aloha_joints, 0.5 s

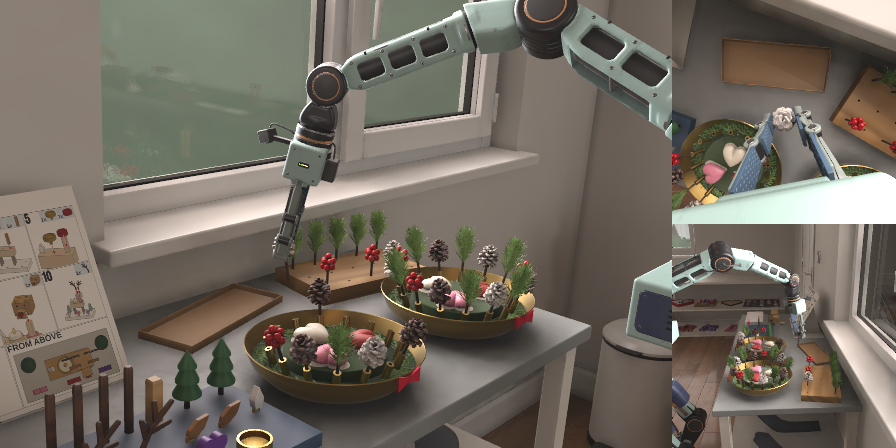R joints 4 60 40 67 -37 53 0, 684 208 149, 17 12 -98, 58 -82 0, 35. Torso joints 352. Base. Camera -306 1209 596, 63 -72 -28, -74 -67 6
[0.075, 1.049, 0.691, 1.163, -0.654, 0.929, 0.007, 0.25, 0.352, 0.000, 0.000, 0.000]

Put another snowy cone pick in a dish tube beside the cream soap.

[-0.134, 1.072, 0.702, 1.071, -0.655, 1.087, 0.111, 0.22, 0.352, 0.000, 0.000, 0.000]
